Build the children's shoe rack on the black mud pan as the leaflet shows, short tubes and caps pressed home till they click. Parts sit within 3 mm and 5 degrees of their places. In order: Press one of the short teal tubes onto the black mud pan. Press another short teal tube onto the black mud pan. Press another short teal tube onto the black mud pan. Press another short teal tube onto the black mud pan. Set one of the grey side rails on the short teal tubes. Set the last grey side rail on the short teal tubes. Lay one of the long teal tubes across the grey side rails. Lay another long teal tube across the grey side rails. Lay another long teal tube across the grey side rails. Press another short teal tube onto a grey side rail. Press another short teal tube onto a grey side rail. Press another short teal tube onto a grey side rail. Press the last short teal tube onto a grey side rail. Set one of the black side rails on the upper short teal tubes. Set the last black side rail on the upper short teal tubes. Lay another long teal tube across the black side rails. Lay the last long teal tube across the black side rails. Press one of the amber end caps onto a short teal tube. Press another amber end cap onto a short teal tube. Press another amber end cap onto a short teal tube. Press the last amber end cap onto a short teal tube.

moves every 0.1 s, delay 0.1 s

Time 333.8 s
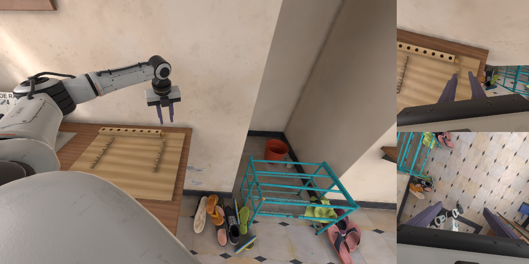C540 R617581202500600500525500403128e595519130 L464609396492597522594500533035e414544330 E540540

L494511509502483501500
L493511509502482501500
L493511509502482501500
L493511508501482501500e513501506
L494511508501483501500
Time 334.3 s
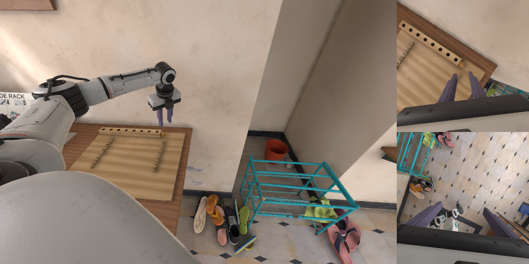C540 R617581202500600500525500403128e595519130 L461615401483596521578500563035e419547333 E540540

L495510508502483501500
L494511507502484502500
L495510506501485502500
L495510506501486501500
L496510506501487501500
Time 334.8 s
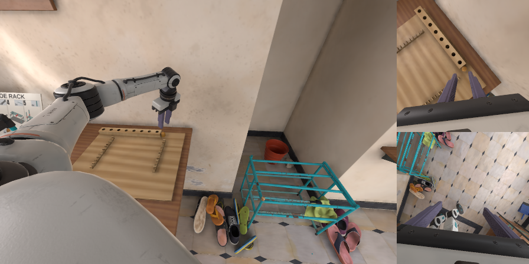C540 R617581202500600500525500403128e595519130 L458621405474595516554501584035e427549336 E540540

L496509505501487501500
L497509504501488501500
L497509504501489501500
L497509504501490501500
L497509504501490501500
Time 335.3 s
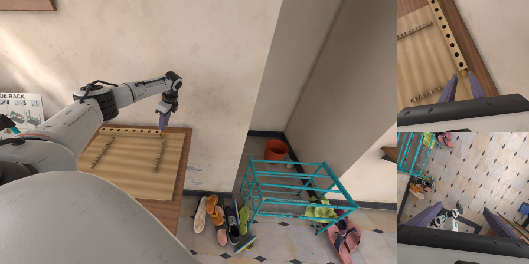C540 R617581202500600500525500403128e595519130 L456626408469595511533500594035e436552337 E540540

L498509503501491501500
L498509501500492501500
L498508500500494501500
hold
L500501501
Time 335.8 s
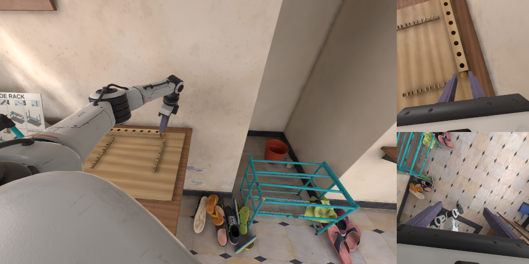C540 R617581202500600500525500403128e595519130 L454631408467594506519500598035e443554338 E540540

hold
L501500500500499500500
hold
hold
L499509501
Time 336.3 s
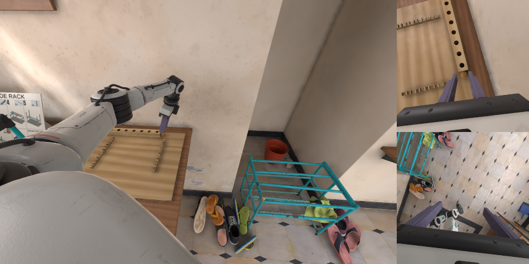C540 R617581202500600500525500403128e595519130 L455631409466594506518500598035e444554338 E540540

L500518501
L500520501
L500516500
L500512500
L501509500
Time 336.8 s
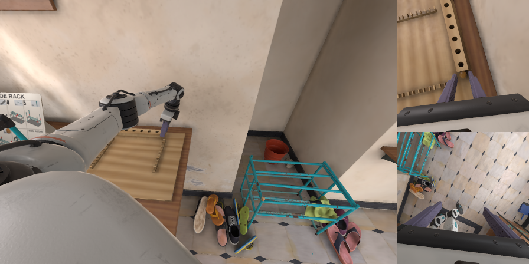C540 R617581202500600500525500403128e595519130 L455639409466594506518500598035e448558338 E540540

L500505500
hold
hold
L500500501500500500465
hold
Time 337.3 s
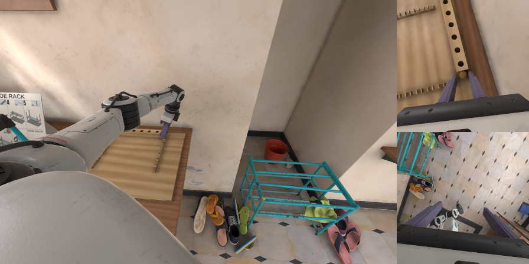C540 R617581202500600500525500403128e595519130 L454641409466594506518500598035e449559337 E540540

hold
hold
hold
hold
L500498500
L499489499500502500500
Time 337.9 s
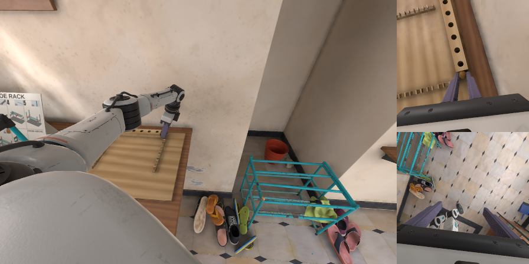C540 R617581202500600500525500403128e595519130 L455641409466594506518500598021e450559337 E540540

L498478499500504500500
L491470497500507500500e465482499
L484466494500511500500
L474465489499514500500
L468465486499516500500
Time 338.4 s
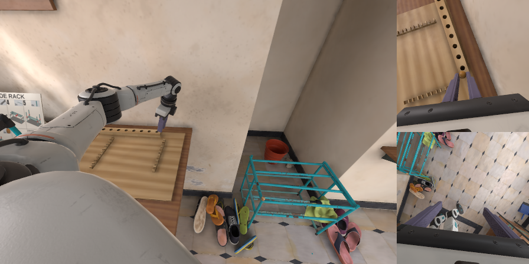C540 R617581202500600500525500403128e595519130 L451628408467594511530499596021e435552337 E540540

L463468483499516500500
L461472483499516500500
L459475483499516500500
L458476482499516500500
L458477482499515500500
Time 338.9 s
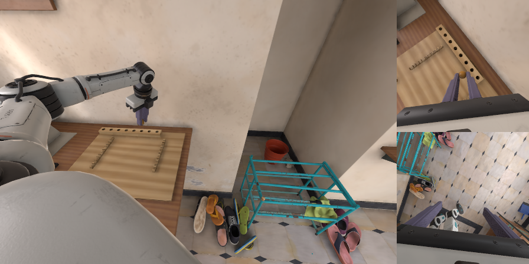C540 R617581202500600500525500403128e595519130 L431611399472594520557499582021e406543325 E540540

L458478481499515500500
L459479482499515500500
L459479482500515500500
L459479482500515500500e475494461
L458478481500515500500
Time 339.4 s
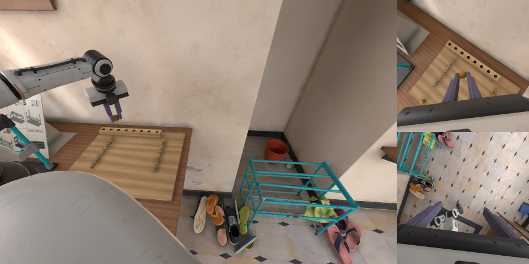C540 R617581202500600500525500403128e595519130 L408599390479594527579500562021e386536305 E540540

L458479481499515500500
L458479481499515501500
L459479482500515501500
L459478481500515500500e491502471
L458478481500515500500
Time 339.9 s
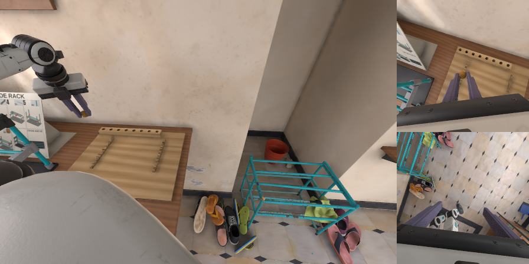C540 R617581202500600500525500403128e595519130 L385587379488594532593500536021e377533285 E540540

L458480481499516500500
L459479481499516501500
L459478481500515501500
L458479481500515501500
L459479481500515501500
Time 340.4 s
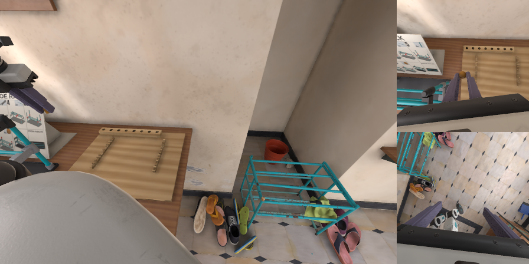C540 R617581202500600500525500403128e595519130 L362575369498594534600499508021e374534275 E540540

L461481482500515501500
L464484483500514501500
L469490486500512501500
L474495488500511501500
L481503492499509502500
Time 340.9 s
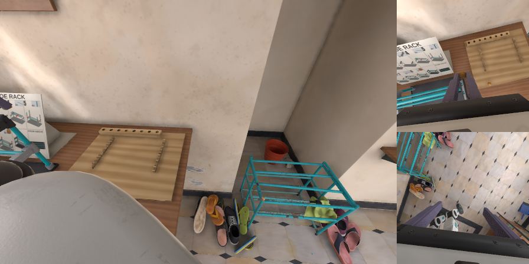C540 R617581202500600500525500403128e595519130 L342566360508594534598499481021e375530278 E540540

L488508495499506502500
L494506498500503501500
hold
hold
hold
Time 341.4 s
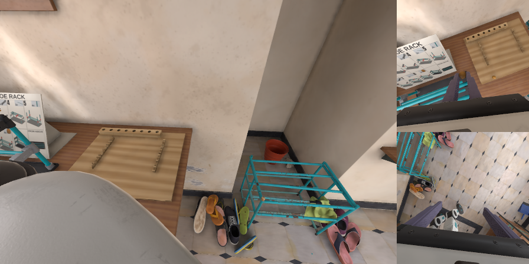C540 R617581202500600500525500403128e595519130 L336568357510594533596500471021e376529282 E540540

L500505500
L500509500
L500510500
L500510500
L500510500
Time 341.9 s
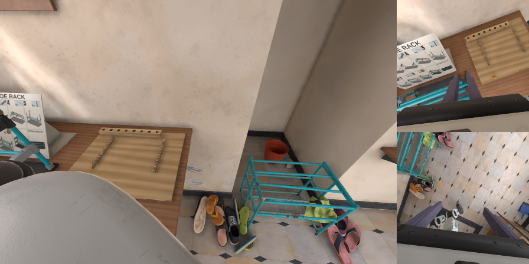C540 R617581202500600500525500403128e595519130 L336571357510594533596500471021e376531281 E540540

L500510500
L500510500499500500500
L499512500
L498512500
L498512500
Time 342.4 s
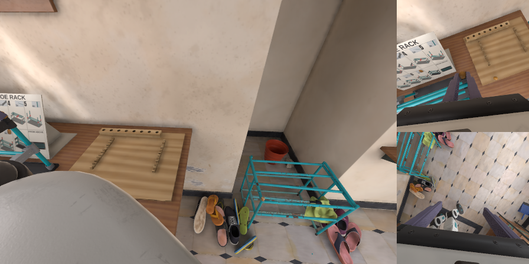C540 R617582202500600500525501403128e594519131 L336574358510593534596501471021e375534280 E540540

hold
hold
hold
L498506500498500500500
L499501500500500500513
L500500501
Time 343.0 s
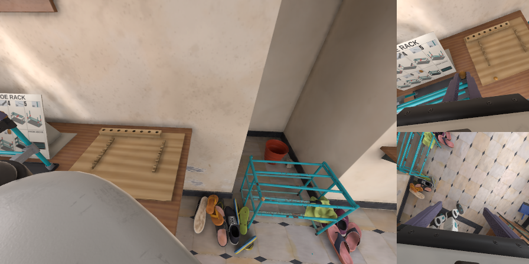C540 R617582202500600500525500403128e594519131 L336573357510593535596501471021e375534280 E540540

hold
hold
L500500500
hold
L500498500
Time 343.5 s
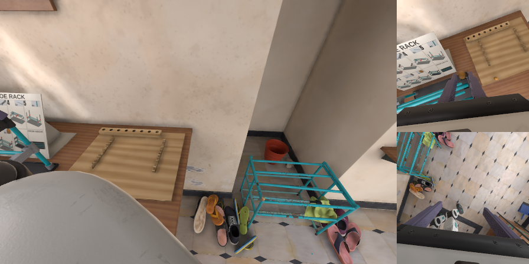C540 R617581202500600500525500403128e595519130 L336573357510593535596501471034e375534279 E540540

L500489500
L501480499
L509479495497498500500
L518484490493495500500
L528495484490493501500
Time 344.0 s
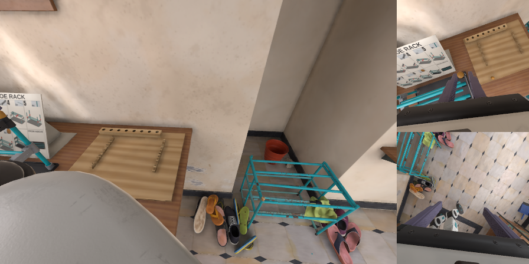C540 R617581202500600500525500403128e595519130 L339566356509594532596500473034e376530279 E540540

L537506479489492501500
L541514476488491500500e498494473
L542520475487491499500e500489477
L541525476486491499500e500496486
L539531478487492499500
